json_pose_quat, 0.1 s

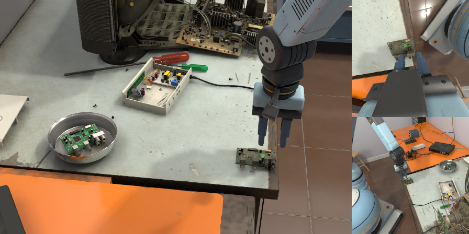R 313 -458 828, 0 0 -100, -69 72 0, 33. Camera 985 89 1547, -48 -62 -62, -79 61 0
{"arm": {"position": [0.313, -0.458, 0.828], "rotation": [0.000, -0.372, 0.928, 0.001], "gripper": 0.033}}

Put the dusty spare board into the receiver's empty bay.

{"arm": {"position": [0.314, -0.459, 0.821]}}
